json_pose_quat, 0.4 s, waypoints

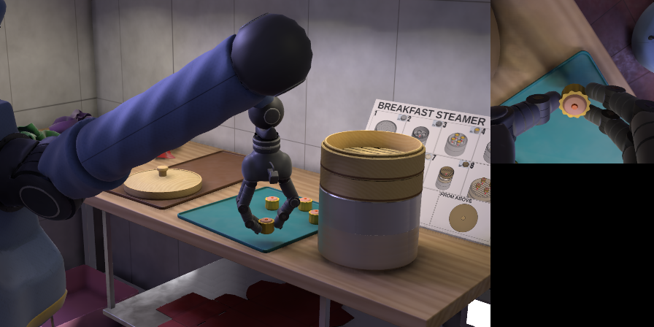R 403 -559 876, 11 2 -99, -46 89 -4, 27, tips 0 -25 176, 15 25 178, -15 25 178. Base. Camera -1017 -1061 1455, 89 35 -28, 37 -93 0
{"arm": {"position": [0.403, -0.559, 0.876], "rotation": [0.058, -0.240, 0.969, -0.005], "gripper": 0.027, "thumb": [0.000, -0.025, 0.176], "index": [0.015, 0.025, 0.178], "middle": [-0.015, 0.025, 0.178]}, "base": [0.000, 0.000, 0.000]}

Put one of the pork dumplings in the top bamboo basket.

{"arm": {"position": [0.440, -0.596, 1.026], "rotation": [0.064, -0.247, 0.966, -0.031], "gripper": 0.012, "thumb": [0.000, -0.020, 0.175], "index": [0.015, 0.021, 0.177], "middle": [-0.015, 0.021, 0.177]}}
